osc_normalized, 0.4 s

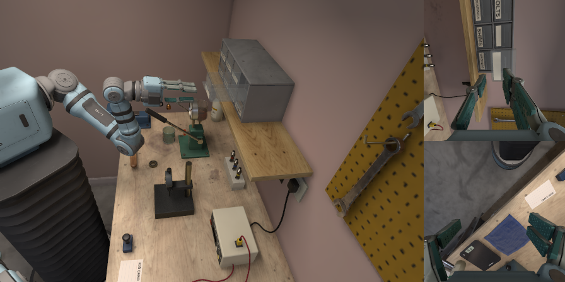R 553 -211 227, 0 0 -100, 0 100 0, 120. L 433 417 501, 65 75 -11, 10 5 99, 34. Camera 859 -161 928, -36 66 -66, 83 56 10

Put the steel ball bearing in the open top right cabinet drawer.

[0.000, 0.000, 0.000, 0.000, 0.000, 0.000, -1.00, -0.054, -0.078, -0.580, -0.060, 0.356, -0.089, 0.36]
